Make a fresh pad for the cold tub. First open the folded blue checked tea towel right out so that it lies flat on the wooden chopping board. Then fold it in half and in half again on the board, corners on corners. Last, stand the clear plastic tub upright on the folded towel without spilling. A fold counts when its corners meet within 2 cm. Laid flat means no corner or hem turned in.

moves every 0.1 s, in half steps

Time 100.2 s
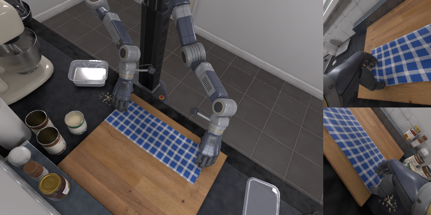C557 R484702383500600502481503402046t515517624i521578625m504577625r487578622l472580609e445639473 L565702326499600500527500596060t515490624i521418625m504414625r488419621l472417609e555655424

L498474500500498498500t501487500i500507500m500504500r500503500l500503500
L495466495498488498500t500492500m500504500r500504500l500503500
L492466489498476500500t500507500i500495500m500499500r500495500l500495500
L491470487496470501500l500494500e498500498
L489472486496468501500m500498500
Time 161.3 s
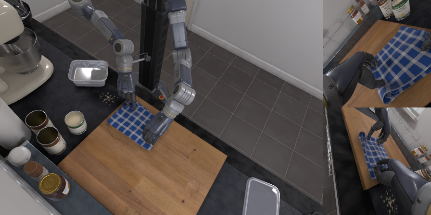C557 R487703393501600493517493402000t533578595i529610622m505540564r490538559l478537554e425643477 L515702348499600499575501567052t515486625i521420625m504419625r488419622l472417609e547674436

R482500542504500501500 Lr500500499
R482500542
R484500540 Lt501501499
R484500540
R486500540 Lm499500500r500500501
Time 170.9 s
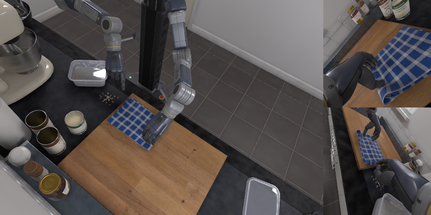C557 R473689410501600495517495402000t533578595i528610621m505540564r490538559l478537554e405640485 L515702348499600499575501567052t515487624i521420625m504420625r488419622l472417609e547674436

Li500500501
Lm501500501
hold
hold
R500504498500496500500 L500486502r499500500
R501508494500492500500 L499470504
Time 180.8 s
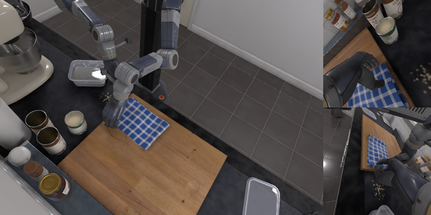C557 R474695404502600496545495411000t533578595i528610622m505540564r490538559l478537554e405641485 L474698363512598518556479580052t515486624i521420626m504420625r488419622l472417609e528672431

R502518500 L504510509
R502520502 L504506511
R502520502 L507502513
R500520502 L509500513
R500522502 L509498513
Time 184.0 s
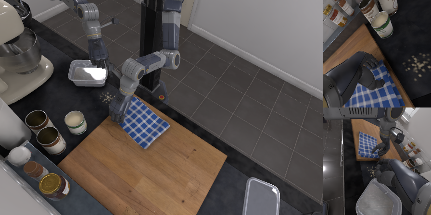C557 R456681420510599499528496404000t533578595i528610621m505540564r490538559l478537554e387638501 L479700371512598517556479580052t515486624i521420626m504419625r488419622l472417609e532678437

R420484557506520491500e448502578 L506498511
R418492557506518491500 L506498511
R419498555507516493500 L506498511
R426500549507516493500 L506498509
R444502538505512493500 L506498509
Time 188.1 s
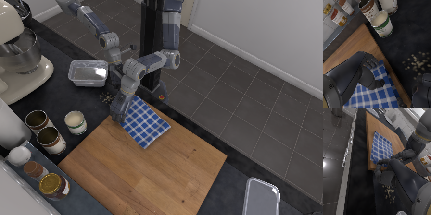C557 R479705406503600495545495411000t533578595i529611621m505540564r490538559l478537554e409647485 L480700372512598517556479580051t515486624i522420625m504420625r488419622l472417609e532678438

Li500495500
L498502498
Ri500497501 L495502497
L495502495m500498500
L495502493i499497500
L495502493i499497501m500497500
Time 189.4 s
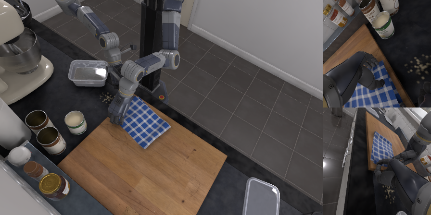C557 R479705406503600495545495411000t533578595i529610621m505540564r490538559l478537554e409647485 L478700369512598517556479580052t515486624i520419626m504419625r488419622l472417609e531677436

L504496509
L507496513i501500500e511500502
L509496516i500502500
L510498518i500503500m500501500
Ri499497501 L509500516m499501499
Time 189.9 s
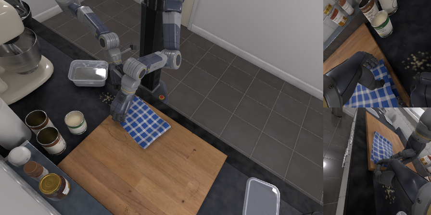C557 R479705406503600495545495411000t533578595i529610621m505540564r490538559l478537554e409647485 L480700372512598517556479580053t515486624i521419626m505418626r488419622l472417609e533678438

L504502511m499502499
L502504508
hold
Ri500497501 L501504504
R501502506
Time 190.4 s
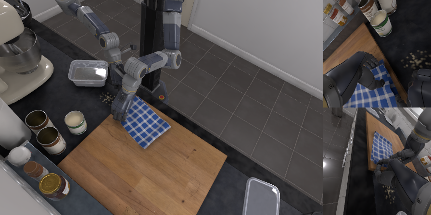C557 R479705406503600495545495411000t533578595i528610621m505540564r490538559l478537554e409647485 L481700373511598517556480580052t515486624i521420625m504420625r488419622l472417609e534679439

R504502509
R509502513
R509500513 Li499500500
R509500513
R508502511e502494498 Lm501500501
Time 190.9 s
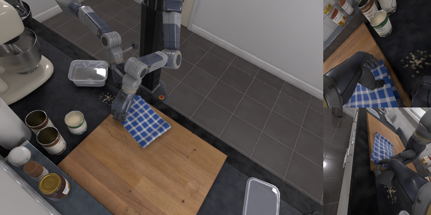C557 R481705408502600495545495411000t533578595i528609621m505540564r490538559l478537554e409647485 L481700373511598517556480580052t515486624i521420625m504420625r488419622l472417609e534679439

Ri501498501
hold
hold
R501486504 L501488504m500499500
R499470504 L504476507i501500500
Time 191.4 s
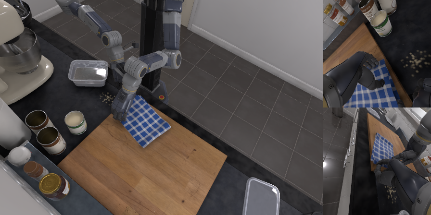C557 R482703408502600496545495411000t533578595i529608622m505540564r490538559l478537554e409646485 L481699373512598517556479580052t515486624i520420625m505420626r488419622l472417609e534679439

R496458499500498502500i500499500 L513478514
R489458496500496502500i500502499 L521488522m499500500
R484464491502492500500 L518500521
R479472488502490500500 L511508512
R476476482502490502500 L503514505
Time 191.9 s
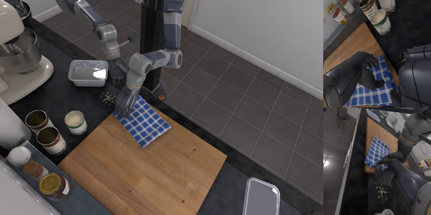C557 R479694406502600497549496413000t533578595i529609621m505540564r490538559l478537554e407641484 L485698377512598517556479580052t515486624i521420625m504419626r488419622l472417609e535680441

R476478482502488502500 L500518502
R476478482502488502500e501482494 L495512495
R474478485502490502500 L489504488
R477480486502490502500 L486502480i499498500
R481482487502492502500 L483502477
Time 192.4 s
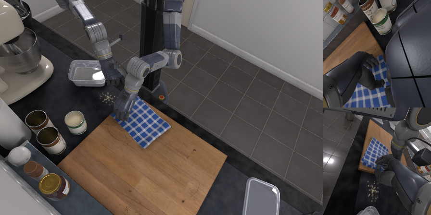C557 R471688400500600500559500419000t533578595i529610621m505540564r490538559l478537554e407638483 L483700373512598517556479580050t515486624i521422625m504421625r488419622l472417609e534680440

R488490492 L481502475
R496496499500498500500 L481502477i500497500
L484498479i500496501m501498500
L486492482i500495501
L492472489m501498500
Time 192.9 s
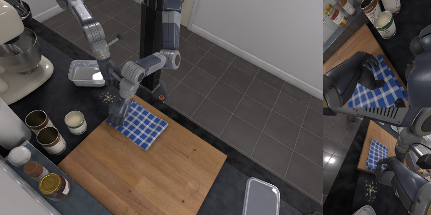C557 R471688399500600500560500420000t533578595i529610621m505540564r490538559l478537554e408637482 L479699367512598518556479580052t515486624i521418626m505419625r488419622l472417609e531676435

L504452497498500500500
L527444494493496504500i500501499m499500500
L553452489485494509500i500502499
L573460485482492512500
L578466484480490512500
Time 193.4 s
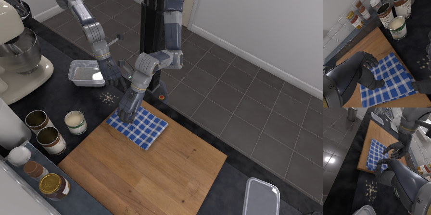C557 R471688400500600500560500420000t533578595i529610621m505540564r490538559l478537554e408637482 L491687363505600507553492584052t515486624i521419625m504419625r488419622l472417609e536676435

L562474485484492509500e532512518
L541482492489494506500
L520490496
hold
L498500502500500500500
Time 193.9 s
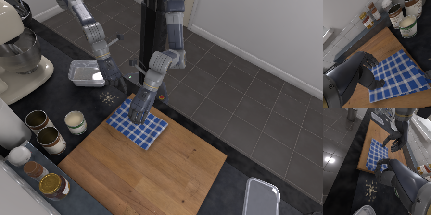C557 R471688399500600500560500420000t533578595i529610621m505540564r490538559l478537554e408637482 L498684361500600500550500586052t515486624i521419625m504419625r488419622l472417609e541678438

hold
R503500504 L503500504
R508508509498506500500 L512504500500506500500
R515520515498512498500 L525512495500512500500
R522530520495516497500 L543524489500520500500
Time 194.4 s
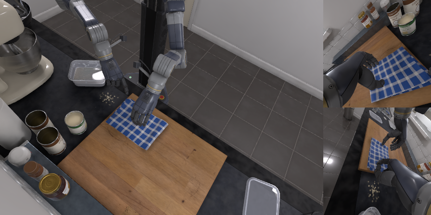C557 R472690401500600499556499417000t533578595i529610621m505540564r490538559l478537554e407638483 L501686360500600500554500584052t515486624i521419625m504419625r488419622l472417609e542678439

R529536521495518497500 L555532487498526502500
R526536519495516497500 L562536485498528502500
R522534516496512499500e506512501 L562536483498528500500
R511530512498508500500 L546532487498522500500
R505526507 L527528494500514500500
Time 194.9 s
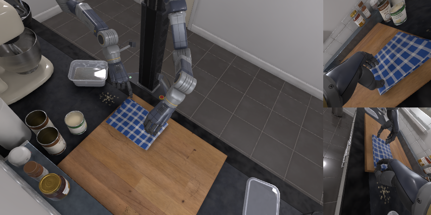C557 R478699404502600496545496411000t533578595i529610621m505540564r490538559l478537554e408642484 L516696355499600500572501569052t515486624i521419625m504419625r488419622l472417609e548677440

R501522504 L512526500
R498518502 L504524501
R498516502 L501520504
R498512502 L499516504
R498506502
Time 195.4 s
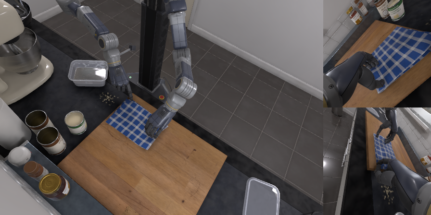C557 R478704404502600496545495411000t533578595i529610621m505540564r490538559l478537554e409645484 L518702355499600500574501567052t515486624i521419625m504419625r488419622l472417609e548678441

L500502502500502500500
L504502499r499500500
L507502496500500500500t500501501
Ri499499501 L507502496
L508502498
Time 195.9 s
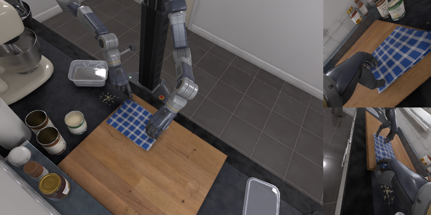C557 R478705404502600495545495411000t533578595i529611621m505540564r490538559l478537554e409645484 L519702354499600500575501567052t517486625i521419625m504419625r487419622l472417609e548677441

L506502499
hold
Ri499498501 Lt497502500
Ri499497501
R498500502 Lt496502499
R499490504
R497476505
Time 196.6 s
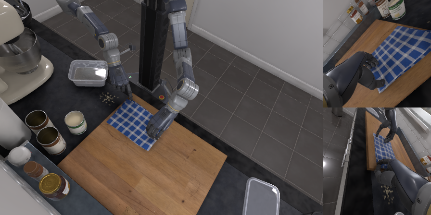C557 R478704404502600495545495411000t533578595i529611621m505540564r490538559l478537554e409645484 L519702354499600500574501567052t516486624i521419625m504419625r487419622l472417609e548677440

R487464505 Lt496502500
R476458503i501501499e478476504 L501502504
R474464503 Lm501501500
R478474502
R488486502 Lt499501500r501500500
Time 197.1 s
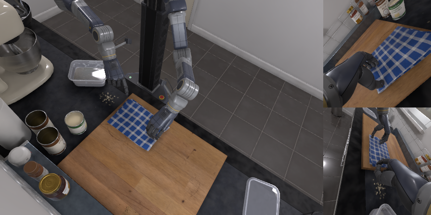C557 R473695405502600496545495411000t533578595i529609621m505540564r490538559l478537554e404641485 L519702354499600500574501567052t514487624i521419625m504420625r487419622l472417609e548677440

hold
Lt500501500
hold
Lm499500500
Rt500493508i499500501m500499504r500499501
Rt497475521i496498502m500499522r500496512l501498503 Lt500501501
Rt491440532i493493504m499526553r499508544l502498527
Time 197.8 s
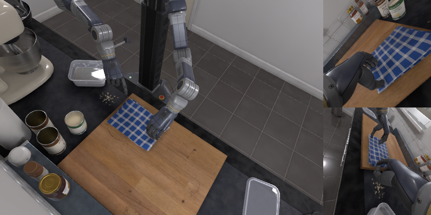C557 R473695405502600496545496411000t533572603i528610622m505539570r490536561l478537555e404640485 L519702354499600500575501567052t514487624i521419625m504420625r488419622l472417609e548677440

Rt486428524i493494503m499559556r498545561l498521550
Rt487439509i496497501r497570549l493560547
Rt490464498i498501500r498563521l492568523 Lt500502500
Rt494479496m500519500r500534501l497545501
Rm500511499r500512498l500514495
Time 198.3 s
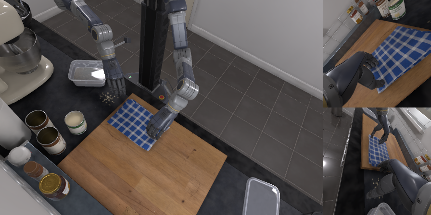C557 R473695405502600496545496411093t516494625i521606624m504598626r487603622l472597606e404640485 L519702353499600500575501567052t514487625i521419625m504420625r488419622l472417609e548677440

Rl500507496 Lt501502500
hold
R501496504t500505501i500492501m500496500r500496500l500496502 L501500504
R501486504t500514501i500484501m500488500r500488500l500488504 L501484504
R498474502t500516501i500485501m500488500 L499464504
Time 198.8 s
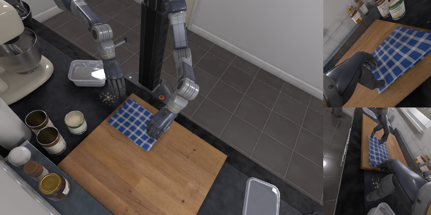C557 R473694405502600496545496411090t515494624i521598625m504601625r487602622l473594607e404640485 L520701354499600500575500567053t515487625i521419625m504420625r488419622l472417609e548677440

R496464503t500513500i500488500m500488500r500489500l500490502 L497438505t500501500
R497456505t500512500i500488500m500488500r500489500l500487500 L492426510t500499500
R494454509500502498500t500513500i500488500m500488500r500488500l500487500e490476500 L476434523500492500500
R488454513t500513500i500488500m500488500r500489500l500495500 L456452537502482502500
R476464521499506496500t500511500i500490500m500488500r500488500l500496500 L435472552502476502500e483520518
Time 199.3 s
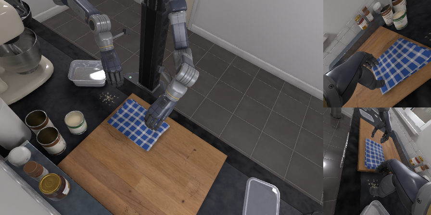C557 R472684405502600496544495411053t515513624i521580625m504584625r487585622l473576609e401635486 L516686356499600500572501570053t515488625i521419625m504420625r488419622l472417609e548675438

R463476530500510492500t500503500i500495500m500489500r500488500 L421486563502472502500
R453488538502512491500t500502500i500496500m500495500r500495500 L416492568505470503500
R446496544500512492500t500499500i500499500m499500500r500495500 L414492568505470503500
R442498546500514490500t500505499i500496499m500500499e448514557 L416492568505470503500
R442500546502514489500t500502500i500499500m500498500e451512561 L418494568503470504500
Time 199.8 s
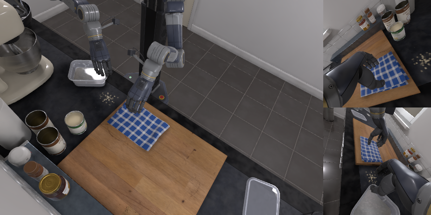C557 R459679415510599495533492406037t515520624i521571625m504574625r487573622l473574609e389637498 L492683375496600503548500588053t515487625i521419625m504420625r488419622l472417609e539682445

R442502546502514489500t500505500i500497500m500498500e456516564 L418494568503468504500
R442502548502514489500t501511498i500495499m500496500e460520567 L416492568505468503500
R440500549502514489500t499500500i500501500m500499500e463518571 L416492568504470501500
R440500547500514490500t500497500e469518571 L415494566504470501500
R444502544500514492500m500501500e473516571 L417494566505470503500
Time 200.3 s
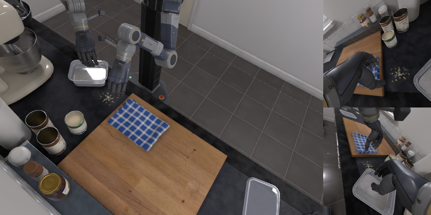C557 R443680427519598494519490402029t515525624i521569625m504570625r487572622l473574609e378642517 L469681393493600504521498598053t515487625i521419625m504420625r488419622l472417609e527683445

R447502541502512491500e481518567 L419492565503470504500
R455500538502510491500e486514560 L421494565503470504500
R462500534501510494500e488508553 L428494559505472503500
R471500526501508496500 L446496546504480501500
R479500518501506496500 L465496529502486502500
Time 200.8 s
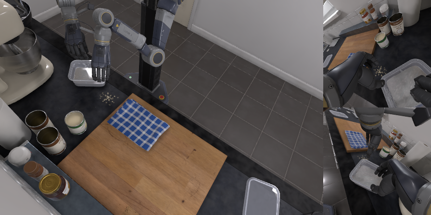C557 R432680436525597492509490401033t515522624i521571625m504571625r487572622l473574609e374645533 L450680408490599505497495600053t515487625i521419625m504420625r488419622l472417609e511679443

R491500508 L484498513
R500500502
hold
L502498502
hold
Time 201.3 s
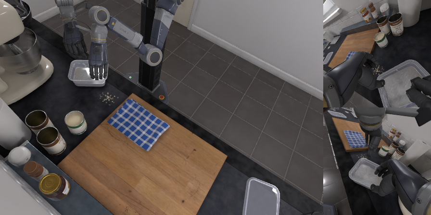C557 R430680438526596492507490401033t515522624i521571625m504571625r487572622l473574609e374646534 L447680410489599505492494600053t515487625i521419625m504420625r488419622l472417609e509679443

hold
R499514506t500503500i500499500r500499500l500499500 L502516500t500492500i500508501m500505500r500505500l500506500
R500530508t500507499i500497500m500499500 L502532500t500489500i500510501
R500542508t500502500i500499500 L502544500t500494500i500505500m500505500r500505500l500506500
R498546509t500499500 L500548500t500495500i500505500m500505500r500505500l500506500
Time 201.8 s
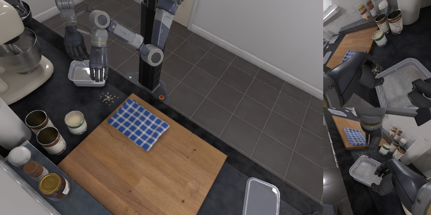C557 R429686439526596493508490401028t515527624i521569625m504570625r487571622l472573609e375649537 L447686410489599505493494600038t515479625i521428626m504425625r488424622l472423609e511681446

R499544506 L500546500t500500499m500502500r500505500
R501538504e505514507 L502538500t500494499i500505500
R502532502 L502532502t500499500i500501500m500502500
R502526502 L502528502t500494499i500503499
R502516502 L502516502t500501500i500499500
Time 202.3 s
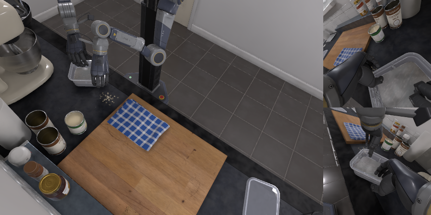C557 R429696439526596492508490401031t515524624i521570625m504570625r487571622l472573609e377654539 L447696410489599505493494600031t515476624i521431626m504428625r488429622l472427609e515685451

L502504502
hold
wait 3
R502498500 L504498499
hold
hold
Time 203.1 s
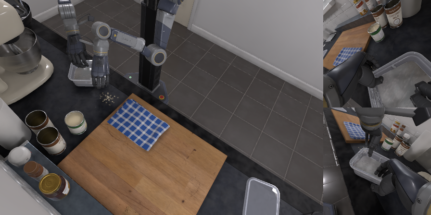C557 R429697439526596492508490401031t515524624i521570625m504570625r487571622l472573609e377654539 L447697409489599505493494600032t515476624i521430626m504429625r488429622l472427609e516685451

hold
R502498502t500503500i500496500m500496500r500494500l500495500 Lt500496500i500506500m500505500r500505500l501505500
hold
Rt500503500i500496500m500496500r500494500l500495500 Li500506500m500505500r500505500l500505500
Rt500503500i500495500m500496500r500494500l500495500 Lt500497501i500506500m500505500r500505500l500505500
Rt500503500m500496500r500494500l500495500 Lt500497500i500506500m500505500r500505500l500505500
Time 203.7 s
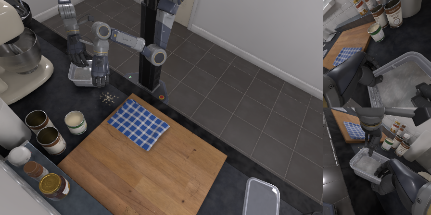C557 R429697439526596492508490401023t515527624i521565625m504565625r487564622l472567609e377654539 L447697409489599505493494600021t515472624i521437626m504435625r488435622l472433609e516685451

Ri500495500m500496500r500494500l500495500 Lt500496500i500507500m500505500r500505500l500505500
Rt500503500i500495500m500495500r500494500l500495500 Lt499495500i500507500m500505500r500505500l500505500
Rt500503500i500495500m500496500r500494500l500495500 Li500507500m500505500r500505500l500505500
Rt500503500i500495500m500495500r500499499l500495500 Lt500496500i500507499m500505500r500505500l500505500
Rt500504500i500495500m500495500r500500499l500495500 Lt500495500m500505500r500505500l500505500
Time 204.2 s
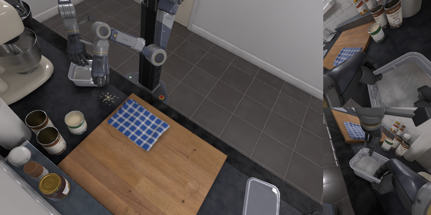C557 R429697439526596492508490401012t516531624i521558625m504559625r487556622l472559609e377654539 L447697409489599505493494600007t515467625i521447626m504443625r488442622l472441609e516685451

Ri500495500m500495500l500495500 Lt500494500m500505500r500505500l500505500
Rt499504500i500494500m500495500l501495500 Lt500499500i500501500m500506500r500505500l500505500
Rt499504501i500500499m500495500l501500500 Lt501485494i499509496m501503498r500507500l500506500
Rt500504500i500501499m500501500 Lt503470486i499517492m501505496
Rt501506498i500494498m500498499l500499500 Lt505460477i498523488m501507494
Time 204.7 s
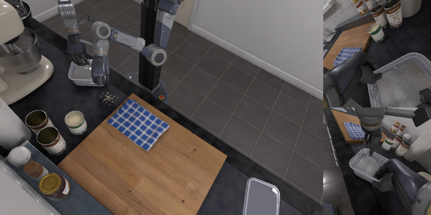C557 R429697439526596492508490401004t515535625i521555625m504554626r487557621l473556609e377654539 L447697410489599505493494600000t515463624i519449625m504449624r488451622l472449609e516685451

Rt502520491i499484495m500493496r501498499l500499500 Lt505462479
Rt504532483i498475490m501487493r501496498l500498499 Li501523488m500508496r500501500l501501500
Rt505536480i497474487m501486493r501495498l500497499 Lt505465481
Rr500497499
Ri497475487l499498500
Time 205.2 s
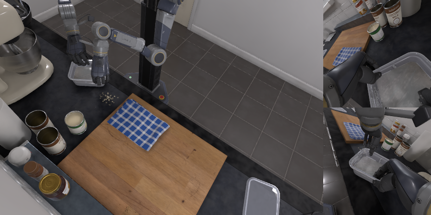C557 R429697439527596492507489401000t516539623i522552626m505553625r488553620l473554609e377655539 L447697410489599506493494600000t515461623i521449625m504449623r488453622l473451609e516685451

hold
Rl500498499
hold
R500496502 L502492498
R500488502 L502484498
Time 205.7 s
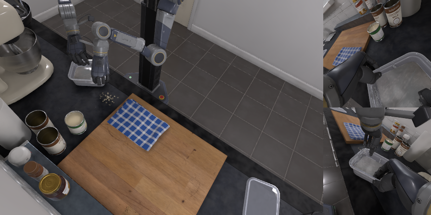C557 R429696439527596491507489401000t516539623i522552626m505552625r488553620l474554609e377655539 L447697410489599506493493600000t515461623i521449625m503449623r488453622l473451609e515685451

R502476502 L504474497
R504468501 L504464497
R506466501 L505460497
R508466498502502502500 L507462495498502500500
R508470498 L507466493
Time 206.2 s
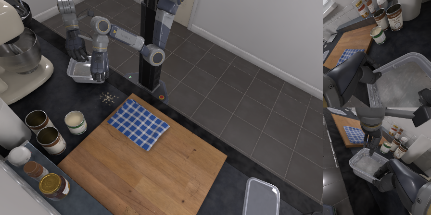C557 R430689438526596491507489401000t516539623i522552626m505552625r488553620l474554609e376652537 L447690409489599506493493600000t515461623i521449625m503449623r488453622l473451609e513683448

R506476499502502500500e495482485 L505474493
R504486501 L504482497496502501500
hold
L504494499498500500500
R503498504
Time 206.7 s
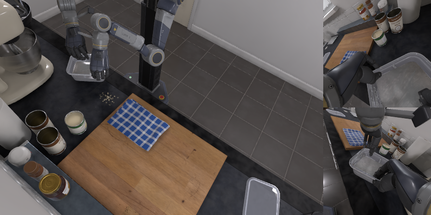C557 R431686438527596491506489401000t516539623i522552626m505552625r488553620l474554609e375650536 L448686408489599506494494600000t515461623i521449625m503449623r488453622l473451609e512682446

Ri497475487r500498499l499499500
R506498499502502502500 L505494495e506496491
R515496493502504502500 L512492487498504500500
R525492485502506502500 L520490476498506500500t504465481i498524488
R534490477502508502500 L526488468498508500500
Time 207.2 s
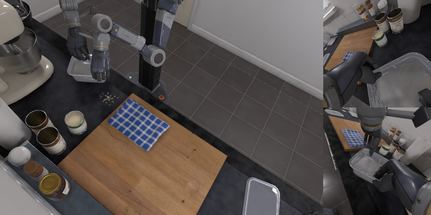C557 R433685436526596490503489401000t516539623i521552626m505552625r488553620l473554609e376650532 L450686406490599506497493600000t515461623i521449625m503449623r488453622l473451609e514681445

R543488469502510502500 L533484459496510501500
R551486461502512500500e520492427 L539482451496514503500
R558486456502514500500e528490417 L544482444498516502500
R564488452502516502500e537492411 L547484442498516500500
R567490450502518502500e545490409 L549486439496516501500
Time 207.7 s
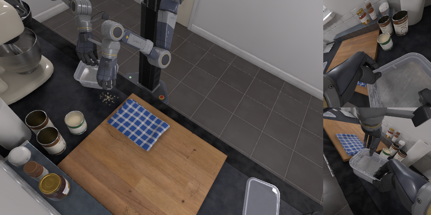C557 R447682424525596487491489401000t516539623i521552626m505552625r488553620l473554609e382649514 L459682393490599508509493599000t515461623i521449626m503449623r488453622l473451609e521680441

R569494449502518500500e554492412 L549490437496516501500
R569496447502516500500e561492416 L549494437498516500500
R567498448502516502500e564490422 L549494439498516500500
R567498448502516502500e569486427 L549494439496516501500i498525486
R569500449502516500500e574484432 L549496441496516501500
